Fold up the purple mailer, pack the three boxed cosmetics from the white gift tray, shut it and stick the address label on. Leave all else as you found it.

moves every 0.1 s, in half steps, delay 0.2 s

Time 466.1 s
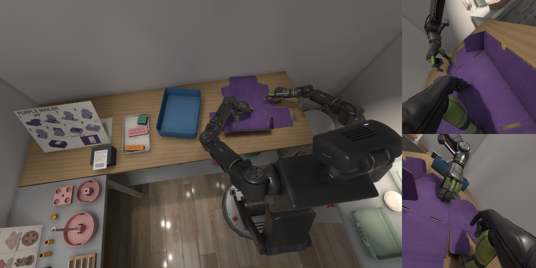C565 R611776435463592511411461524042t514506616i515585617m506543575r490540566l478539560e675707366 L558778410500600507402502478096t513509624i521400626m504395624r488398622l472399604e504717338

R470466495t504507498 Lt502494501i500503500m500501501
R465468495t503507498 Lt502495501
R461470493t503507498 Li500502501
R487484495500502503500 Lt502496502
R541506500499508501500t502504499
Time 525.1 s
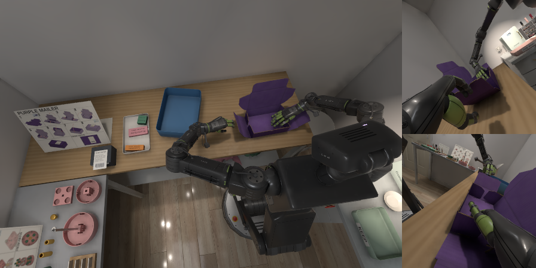C565 R626782390489595469402485488000t556604574i522616620m504622622r486618618l463618591e689697363 L533760377559578523428563471042t515482624i524424626m506425625r490459566l479461559e469692307

L573484520510520469500e538540555
L577500521510522464500e554554567
L572512518507516472500e553556554
L556514513
L544508509500502506500
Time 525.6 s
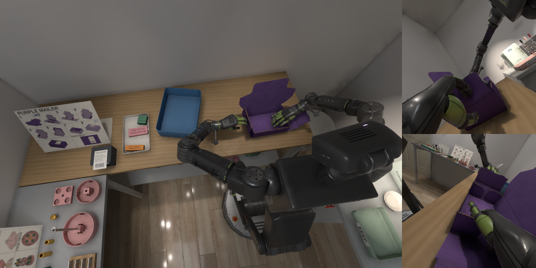C565 R626782390489595470402485488000t556604574i522616620m504622622r486618618l463618591e689697363 L554760382578560518442580487042t515482624i524425625m506425625r490459566l479461559e478703321

L541500509498500518500
L541494509495500527500
L537496507493500534500i500499500
L532498505493500539500m500499501
L528502504491500541500m500497502
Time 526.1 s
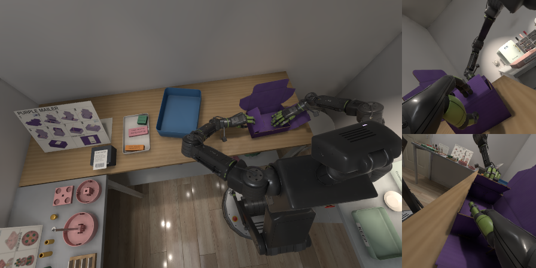C565 R626782390489594469402485488000t555604574i522616620m504622622r486618618l463618591e689697363 L565761385571569515432572486041t515482624i524425625m506426624r490459566l479461559e483703327

L518504502493498531500
Lm500497502
hold
Lm500498501
hold
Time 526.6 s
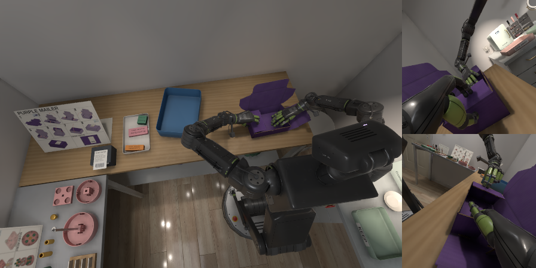C565 R626782390489594469402485488000t555604574i522616620m504622622r486618618l463618591e689697363 L569762386552585511417553482042t515482624i524425625m506424625r490459566l479461559e484692333

L501502501498500504500t500495500i500505500m500505500
L504506502498500513500
L506510500496500520500i500505500m500506499
L503510500495500521500t500496500i500501500m500501499
L500510500495500521500i500499500
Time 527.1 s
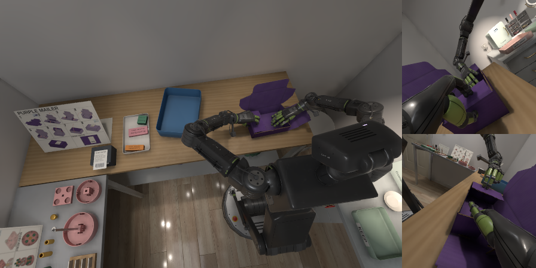C565 R626782390489594469402485488000t555604574i522616620m504622622r486618618l463618591e689697363 L570763386547588511414548482036t515478624i524428625m506426626r490459566l479461559e485690334

L503510500496500520500t500497500m500499500
L503510500496500520500t500496500
L501510499495500521500
L501512499495500521500t500496500
L500514500495500521500t500497500
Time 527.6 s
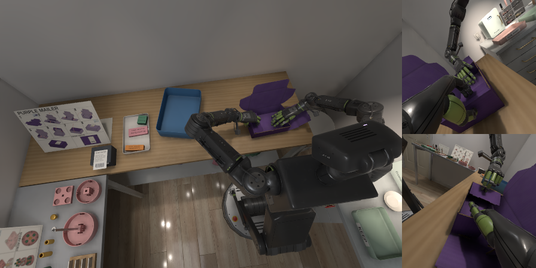C565 R626782390489594469402485488000t555604574i522616620m504622622r486618618l463618591e689697363 L570765386530595507407531480032t515473624i524428625m506425625r490459566l479461559e490681341

L500514500495500521500t500497500
L500512500496500520500t500497500i500500501
L499510499497502517500t500497500
L497508497498502510500t500497499i499504499m500503499
Lt500496498i499506498m500504499r500500498l500499499
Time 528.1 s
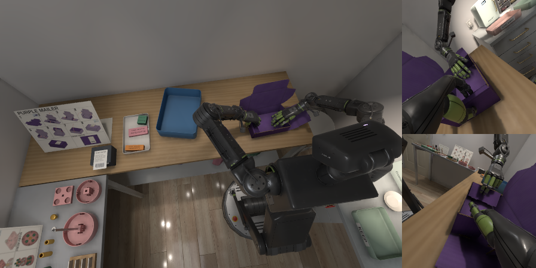C565 R626782390489594469402485488000t555604574i522616620m504622622r486618618l463618591e689697363 L570768386513599503403513479029t515469624i524425626m506425625r490459566l479461559e500671347

Lr500500497l500499498
Li500504500
hold
Lr500500499
hold
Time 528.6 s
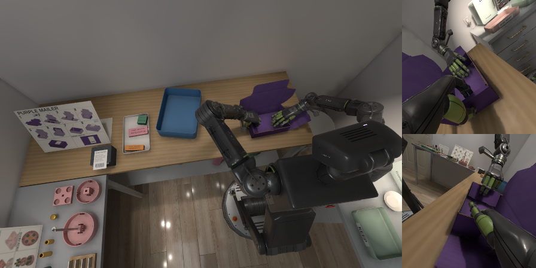C565 R626782390489594469402485488000t555604574i522616620m504622622r486618618l463618591e689697363 L569768386510599502403511480025t515468623i523427625m506427625r490459564l478460558e502669349

L501504499500500503500l501500499
L501504499498500504500
L499504499
Lt500496499
L496504498r500500499
hold
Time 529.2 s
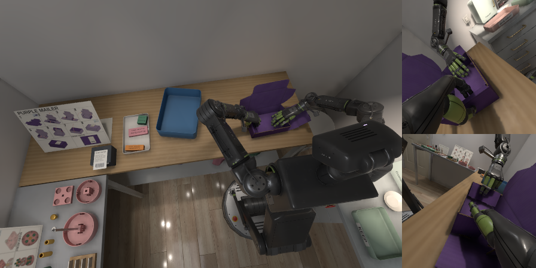C565 R626782390489594469402485488000t555604574i522616620m504622622r486618618l463618591e689697363 L569768386509600502403509479025t515468623i524428625m507428624r490459563l479460557e504668349

Li500504499
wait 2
L500502497502500493500
L500500497503500486500
L497498497502500482500t500495499
L494496497504500480500t501494499i499504500m500502500l500500499
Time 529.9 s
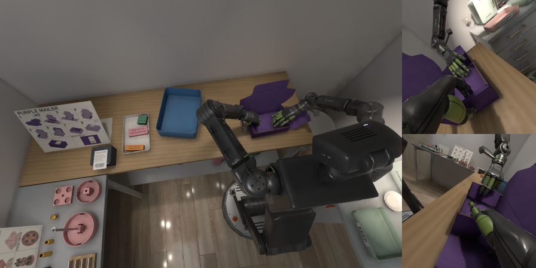C565 R626782390489594469402485488000t555604574i522616620m504622622r486618618l463618591e689697363 L569768386510599503403511479024t515467623i524428625m507428624r490459562l479460556e502669349

L494494497503500483500t501492498i499505499m500503499
L494494497502500485500t501491498i499506499m500504499r500499499
L496496498502500485500t501491498i499507499m499505499
L494496497503500486500t501490497i499508498m499505499l500499499
L496496498t502489497i499508498m500506499r499500499
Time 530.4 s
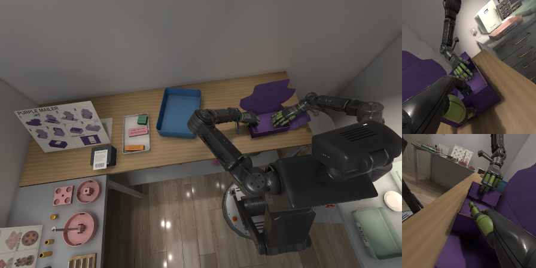C565 R626782390489594469402485489000t555604574i522616620m504622622r486618618l463618591e689697363 L569767385526597505406526480023t515466623i524428625m507428624r490459562l479460556e493678343

Lt502488496i499509498m500506498
Li499509498m500507498r500500499
Lt502488496i499510498m500507498
Lt502487496m500507498r500499499l500500499
Lt502485495i499510498m500508498
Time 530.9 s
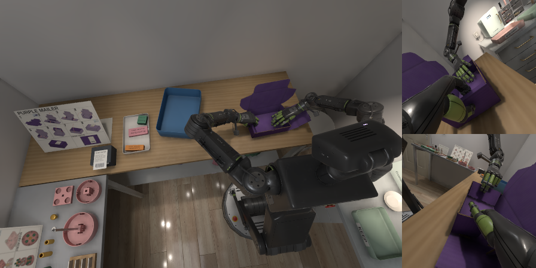C565 R626782390489594468402485489000t555604574i522616620m504622622r486618617l463618591e689698363 L568767385531595507407532480017t515463623i523431625m506431624r490459560l478460555e490682340

Lt502484494i499511497m499508497r500500499
L500496500t502483494i499512497m499509497r500500499l501500499
Lt502482493i499513497m499510497
Lt503481492i499513496m500510496r500500499
Lt503479492i499514496m500511496l500499499
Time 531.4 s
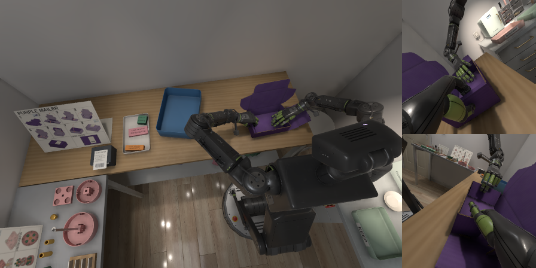C565 R626782390489594468402485489000t555604574i522616620m504622622r486618617l463618591e689698363 L568767385531595507407532480015t515462623i523432625m506432625r490458559l478460554e490682340

Rr501500500 Lt503478491r500499499
L499498499502500493500t503477490i498514495m499512495r500499499
L496496498504500480500
L493494498504500475500t503475489i498516495r500500499l500500499
L492494497505500476500m500513495
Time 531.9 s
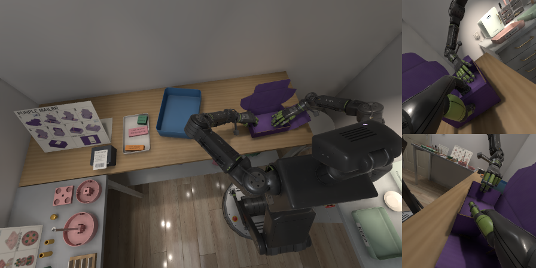C565 R626782390489594468402485489000t555604574i522616620m504622622r487618617l463618591e689698363 L568767385533594507408534480013t515462623i524433625m506433625r490457558l478459552e489683339

Rr499499501 L492492497505500476500t504475489i498518494m500515494r500500499
Rm499498501 L492492497504500477500
Rm498497501r498497501 L494496497502500490500t503478490i497520493m499517492r499499499
Rm498495502r498495502 L500500497498500510500
Rm498494502r498496501 L503500500496500525500
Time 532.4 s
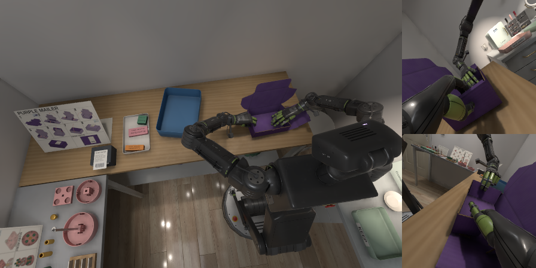C565 R626782391488594468402484489001t555604574i522616620m505623622r487620617l463618591e689698363 L567766385551585511417552482012t516458622i524431626m506431626r490458557l478459551e484694333

L504502499495502530500
L503502500495500524500
Rm501502500r502502500
Rm503504499r503502500 L499500499500500503500
Rm504506498r504502500
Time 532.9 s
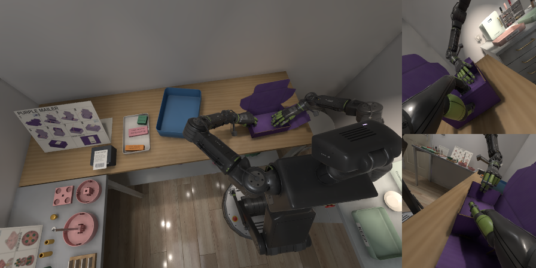C565 R626782390489594468402484488000t555604574i522616620m503620623r485616618l463618591e689698363 L567767385534594507408535480012t515460623i524433625m506433625r489457556l478459551e488684338

Rm501501499r501500500
Rm499499500r499500500 L499500499
Rm498497501r498499500 L500504500500500503500
L500508500498500504500
L503508500498500504500t503476488i498517494m500513494
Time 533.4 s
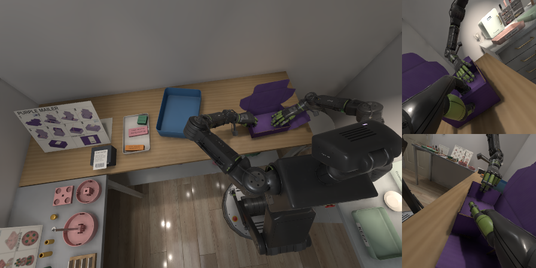C565 R626782390489594468402485488001t555604574i522616620m506624622r488619618l463618591e689698363 L567767385533594507408534480012t515460623i524433625m506433625r489457556l478459551e489684339

L503510500500500506500
L503514500
L503516500498500504500
hold
L501514499
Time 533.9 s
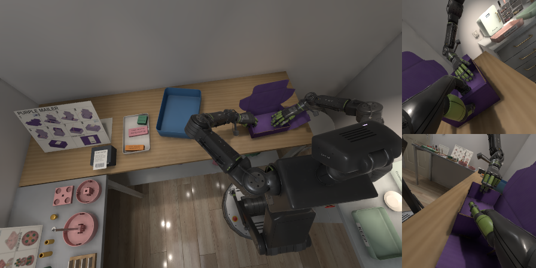C565 R626782390490594468402485488000t555604574i522616620m504622622r487618618l463618591e689698363 L567768385530595507407531480012t515461623i524435625m507435624r489457556l478459551e490682340

hold
hold
L503516500500500508500t502481493i498512496m499508497
L504516499498500515500t501486495i498509497m499506498
L504516499497500517500t501487495i499506499m499505499
L503516500497500517500t501489496i500505499m500503499
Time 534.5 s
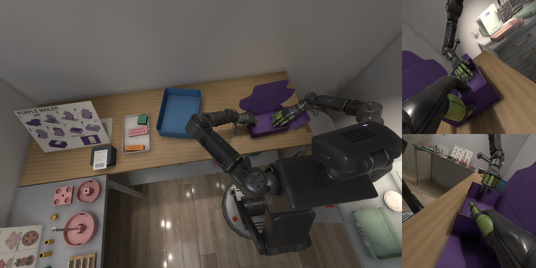C565 R626782390489594468402485488000t555604574i522616620m504622622r487618618l463618591e688698363 L567768385529596506407529480011t515461623i524435624m507435624r489457556l478459551e491681341

L500516500497500511500t501490497i500504500m500502500
Lt501492498i499504500
Lt500493498m500502500
Lt500494498
L501514499t500492497i500506498m500504499
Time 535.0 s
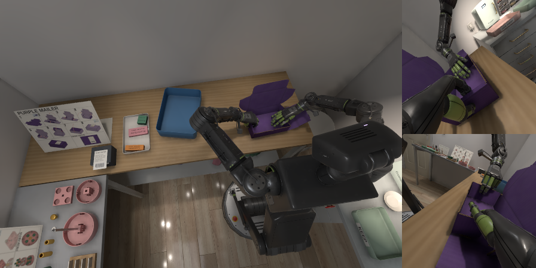C565 R626782390490594468402485488000t555604574i522616620m504622622r487618618l463618591e688698363 L568769385518598504404519480014t516462623i523433625m506433624r489457556l478459551e496675345

L506504500498500504500t501482493i499511497m500509498r500501501l501500501
L508496500t503472487i498516495m499513495
L507494499500500497500r501500500l501500500
L504494499502500490500t503471486r500499499l500500499
L500496497503500483500
L499496499505500479500
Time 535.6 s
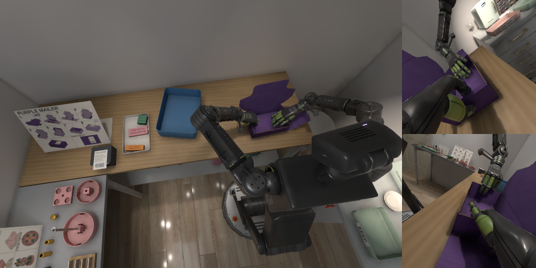C565 R626782391489594468402485488000t555604574i522616620m504622622r487618618l463618591e689698363 L568768385517598504404518480012t516462623i523435625m506436624r490458557l479459552e497674345

L497496500505500476500r500500499
L497494497505500476500
L497496497505500476500t503475488i498516494m500513494
Rr499500500 L496496498504500477500
L499496499502500485500
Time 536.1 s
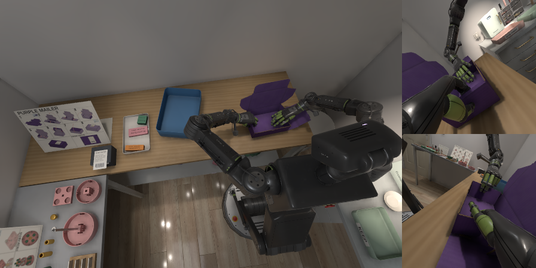C565 R626782391489594468402485489000t555604574i522616620m504622622r487618617l463618591e689698363 L567767385534594508408535481011t515460622i523434625m506434625r490457556l478459551e488685339

Rr499499500 L501496499502500493500t503478490m500516493
Rm499499500
Rr499498501
R502510493496498498500 L501498499
R500502494503498503500 L501506499
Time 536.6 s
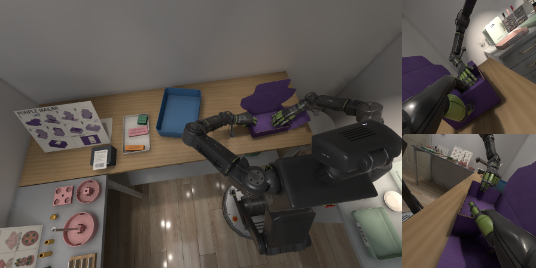C565 R626782391489594468402484489000t555604574i522616620m504622622r486619617l463618591e689698363 L567767385543590509412544482011t515458621i523433626m507433625r490457556l478459551e486690335

R493494496511500506500m500500501r501500500 L501512499
R462492489510500505500r501501500 L501508499
R430494483m501500500e471496516
R413496480e455500525
R410496480e453504522 Lt502479491i499518493m498517492
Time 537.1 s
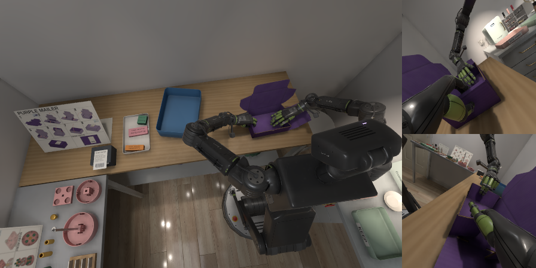C565 R623782390485595473402482488000t555604574i522616620m504622623r486618618l463618591e691697362 L567769386544590509412544481011t516459622i523433625m507433625r490457556l478459551e486692335

R410498480e448506521
R417496482e451504518
R437498485e458506514 Lt503477490i498516495m500515493
R458498490e471504507
R468496492m499503499e480500505 L504498499
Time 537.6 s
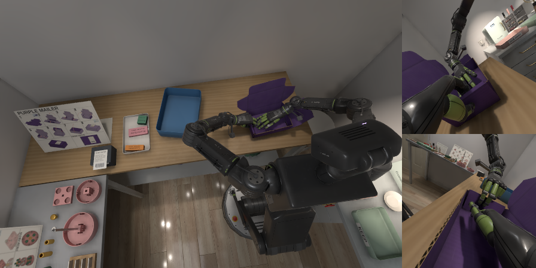C565 R599781385486595473402482487000t555604574i522616620m504621622r487618618l463618591e678698368 L567769386544589509413545481011t515461623i524435625m505435624r490457556l478459551e486692335

R472494491m499509497e479504506 L509498497
R472492491m498511496r499504498e480500505 L511496498
R469492490i501504498m498511496r499506496 L516496499
R472492491i501504498m498511496r500506496 Lt504473487i498512495m500510495
Ri502504498m499511496r500508496
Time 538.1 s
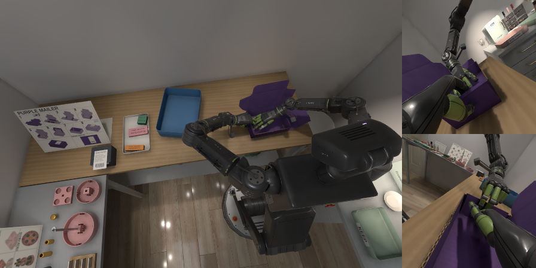C565 R592781384486595474402482488000t556604574i522614621m504613625r486614619l463618591e673698370 L566769385543590510412544481009t515460622i524436625m506436624r490457556l478459551e486691335

Rr501510495
Ri503506497m500511496
Ri504508496m500511496
Ri504510495m500511496r501510495
hold
R482488489i503510495
R479484489i502510495m499511496r499509496
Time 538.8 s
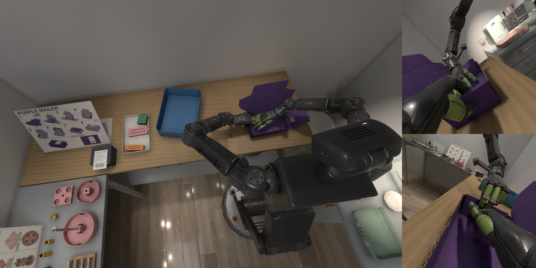C565 R590781384485595473402481489000t556604574i522612622m505611626r487614618l463618591e672698370 L566769386543590510412544481008t515462623i523438624m507438624r490457556l478459551e486691334

R476480489r498508497
R476478489i501510495m498511496
R476476489m499511496r498507497
R476474489m500511496r499508496
Ri503510495m502511496r500509496
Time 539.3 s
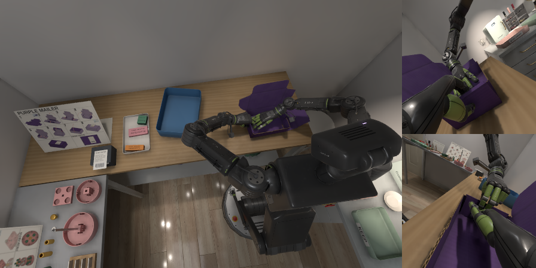C565 R590780384486595474402483489000t556604574i522611622m503610627r486614619l463618591e672697370 L566768386543590510413544481008t515462623i523438624m507438624r490457556l478459551e485691334

Rm504511496r501509496
Ri504510495m506511496r502509496
Rm507511496r503509496
Rm506510496
Ri501510495m505509497r501510496
Ri499510495m502508497r499510495 L523506498500502497500
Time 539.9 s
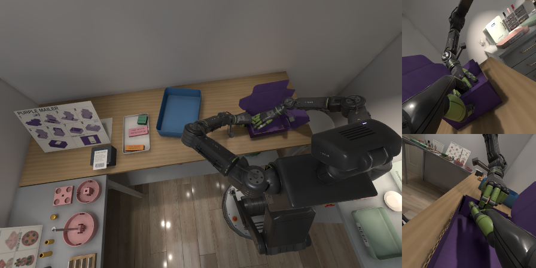C565 R589779384486595473402483490000t555604574i524610622m506609628r488613619l463618591e672696371 L566768386544589510413545481008t515461623i523438624m507438624r490457556l478459551e485691334

R476482489i497510495m500507497r498510495 L523508498502502493500
R473482489i496510495m498505497r497510495 L523508498500502489500
R472480488i495510495m498505497r497510496 L523506498500502486500
Rm500507497r498510496 L524506497502502485500
R473480489i498510495r501510496 L527506497501502483500
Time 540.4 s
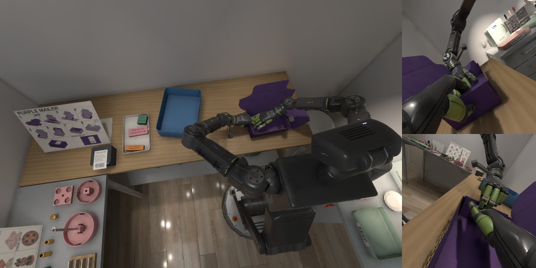C565 R589779384486595473402483490000t555604574i521608623m503606629r485611619l463618591e672696371 L566769386548587511415549481008t515461623i523438624m507438624r490457556l478459551e485694333

R472482491i502510495r504511495 L528504495501504483500
R471482489i504510496m502509497r506511495 L531504495502504485500
R471482489i506510496r506511495 L531504495502502487500
Ri507510496m501509497r506511495
Ri506510496m500509497r504511496 L533502497500504494500
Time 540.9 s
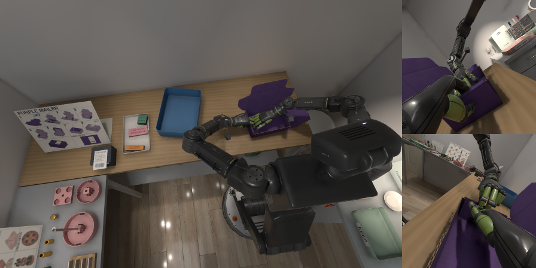C565 R588779384486595474402483490000t555604574i521605623m504602629r487609620l463618591e672696371 L565769386558581513421559482008t515461622i523437624m507438624r490457556l478459551e484700330

Rm500509498r502511496
R475484485i503510496r499511496
Ri501511496m500509498r496511496
Ri499511496m500508498r494510496
R476486486i497507498m500504499r496506498l500502498 L531502498500504497500t503476489i498510496m499508495
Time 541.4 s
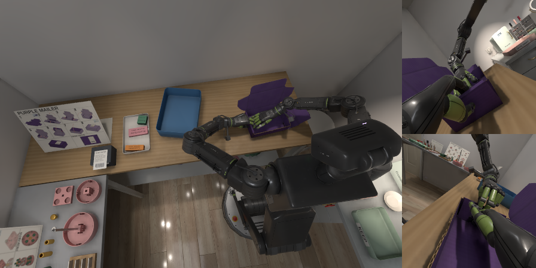C565 R588779384485595474402482491000t555604574i523603624m504600631r489607620l462618591e672696371 L565769386559580513422560482008t515461622i524437624m507438624r490457556l478459551e484701330

R490488490i497507498r496506498 L528500498498504507500t502480492i499508497m499506496
R506490495i498507498m502504499r497506498 L526496498497504517500t502483494i499506498m499504497
R517492498i499507498m502504499r498506498 L521494499495502521500t502485495i499505498m499503497
R527494500i500506498r500507498 L511492498494502522500t502488496m499504498
R549496506500496500500i502506498r503506498 L503492497495502524500t501490497m499505498
R575496513497498500500i503505498m501504499r504503499 L499492499496500523500t501492498m500507497
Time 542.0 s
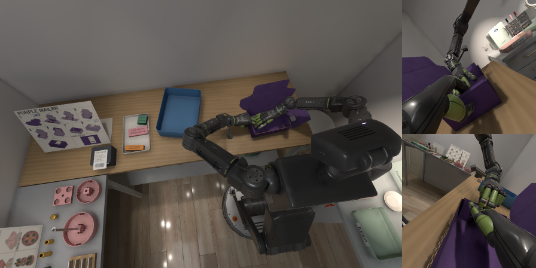C565 R590778384485595473402481490000t556604575i520604623m502597631r485608619l463619590e674696370 L567769386552585511417553482009t515460622i523435625m507436625r490457556l478459551e485696333

R587498514496500498500i502502500m500504499r502501500 L497492500498500515500t501492497i500507498m500506497
R587498514496500498500m500504499r500499501 L500496500500500506500m500505498
R586498513m500504499r499499501l500499501 Li500506499
R584496514497498500500i500503499m500504498r499500501 Lt500492497i499505499m500504498
R583494516m500504498
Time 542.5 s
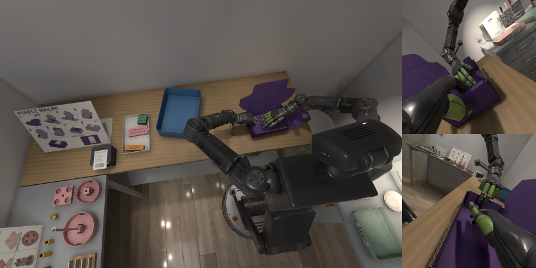C565 R609778387485594470402481489000t556604575i522612621m504604630r488614618l463620589e684695366 L567768386536593508409537481010t516460623i524435625m506435624r490457556l478459551e487686337

R576496514499500499500i500504498m500505498r500502500 Lt500491497i499506498m500505498
R548498507i500503499m500506498r500502499 L500496497
Rm500506498r500503499
Rm500505498
Rm500505498
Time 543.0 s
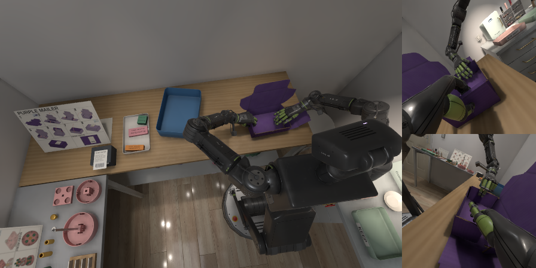C565 R628777391486594469402481488000t556604575i522615620m504610627r487615618l463619590e693695361 L567768386536593508409537481010t515460623i523435625m506435624r490457556l478459551e487687337

R499500499m500505498r500501500
R504510502501496499500m500505498 L500500497
R504518504503492497500m500504498 L500502497
R496516504506494497500 L499504499
R486508500506496500500 L499504499
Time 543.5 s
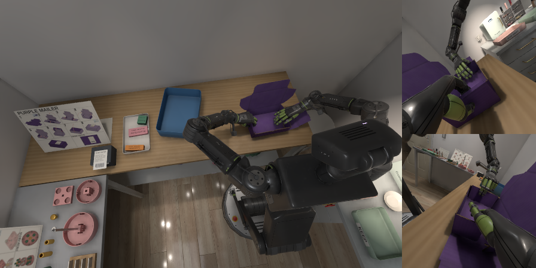C565 R629778391487594469403482487000t556604575i523617619m504619624r487618617l463619590e692695362 L567768386536593508409537481010t515460623i523435625m506435625r490457556l478459551e487687337

R483504497504498499500
R485504498506500497500
R490506498
R497510497
hold
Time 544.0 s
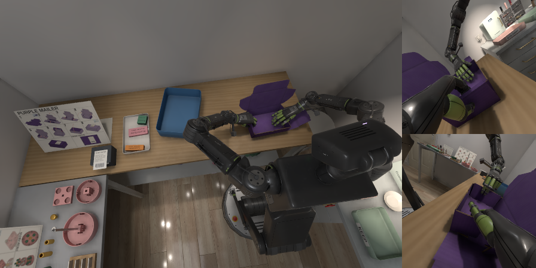C565 R626781392489596473403484483001t556604574i523617619m504622622r487618617l463619590e689696363 L567769386537593508409537481010t515460623i523435625m506435625r490457556l478459551e487687337

R502506496
hold
hold
R506464497502498496500
R511420498503496489500
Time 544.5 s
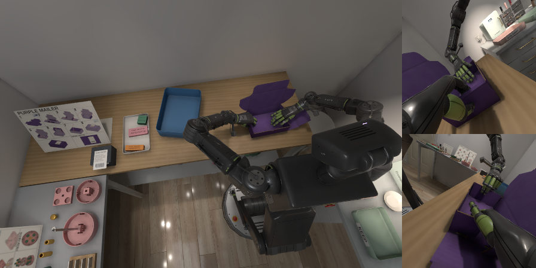C565 R626782392489596473403484483000t555604574i523617619m504622622r487618617l463619590e689697363 L567769386537593508409537481010t515460623i523435625m506435624r490457556l478459551e487688337

R525388509509496483500
R545386519514494476500
R567410528515494472500e517416492 Le501500501
R580442530515494469500
R582472530515496469500
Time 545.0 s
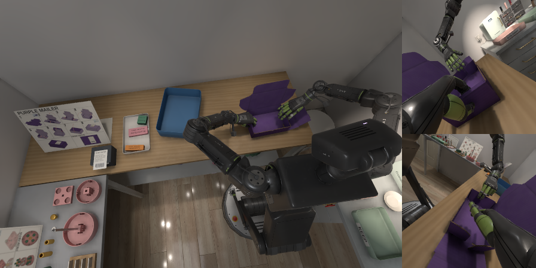C565 R634760396504598481402500478001t555604574i523617619m504622622r487618618l463619590e695680362 L567769386537593508409537481010t515460623i523435625m506435624r490457556l478459551e487687337

R575498528512496472500e506490495
R545542516508496482500e496528507
R510576505
R476562495
R454528488
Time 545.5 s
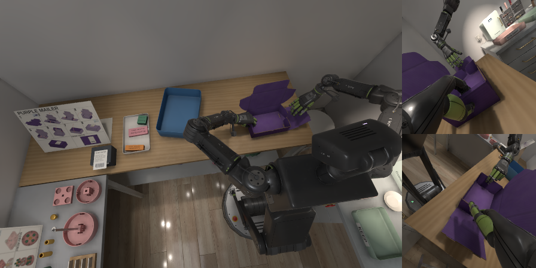C565 R652761403526596492406524476001t555604574i523617619m504622622r487618618l463619590e698673360 L567769386536593508409537481010t515460623i523435625m506435624r490457556l478459551e488687337

R445508485
R445506485
R447506487l499501499
R450500487
R469470490i500499500
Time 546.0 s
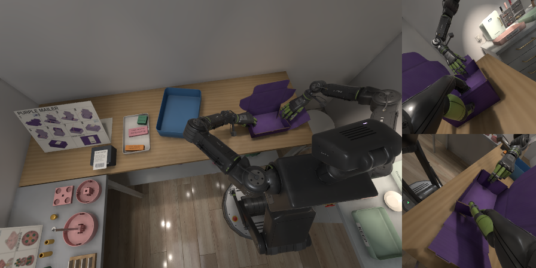C565 R640768401527596492406524476001t555604574i523617619m504622622r487618618l463618591e692678364 L567769386536593508409537481010t515460623i523435625m506435624r490457556l478459551e488687337

R493436496i499498501l500502498 L501498499
R504422496497502508500
R502440493491504517500i500498501l501500500
R491502484485506531500i500501500l500499501
R478568477480508543500l500498502
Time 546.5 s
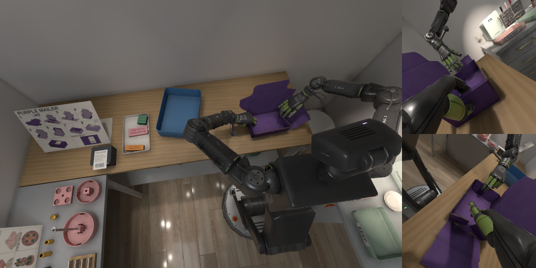C565 R635758399524597491405522476000t555604574i522616620m504622622r487618618l462620589e692673364 L567769386537593508409537481010t515459623i523435625m506435624r490457556l478459551e488687337

R474598472478510550500l500498502
R474594475480510549500i500501499l500498502
R485558484488508531500
R495518491
Ri500498501
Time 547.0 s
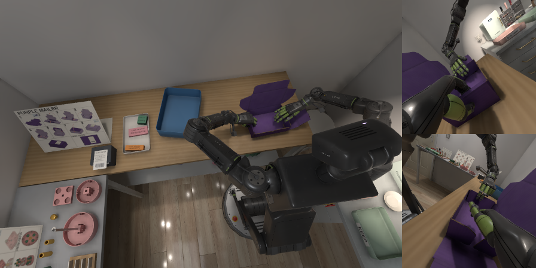C565 R628772393486595474403481484000t555604574i522616619m504622622r487618618l463618591e694693361 L567769386536593508409537481010t515460623i523435625m506435624r490457556l478459551e488687337

hold
R499500499500500500500
R494514497499500501500i500499501
R490528495498500504500
R490530495i500501500
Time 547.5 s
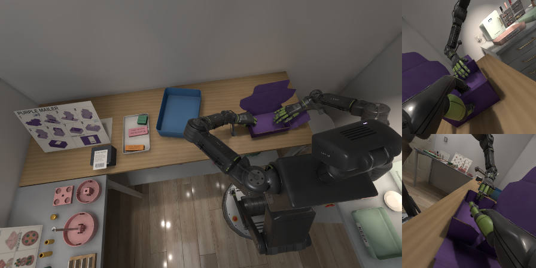C565 R627775392481594472404476486000t555604574i522615620m504622622r487618618l462617592e694697360 L567769386536593508409537481010t515460623i523435625m506435624r490457556l478459551e488687337

R490524495i500502499
R492518497
R494516497i500502499
hold
R503514494
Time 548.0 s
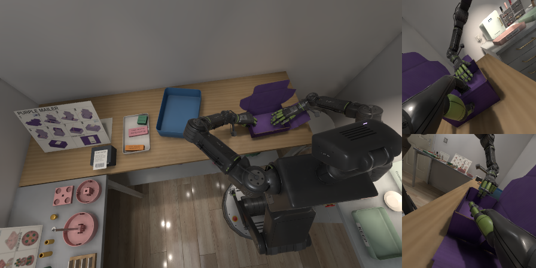C565 R624781392478594472405474486000t555604574i522616619m504622622r487618618l462617592e691701361 L567769386536593508409537481010t515459622i523435625m506435624r490457556l478459551e488687337

hold
hold
L504496499500498503500t501493497i500504499m500503499
L510492499498496504500t500498499i500501500m500501500
L513490499498496504500t500501500i500499500m500499500
L514490500500496503500t500501500i500497500m500497500
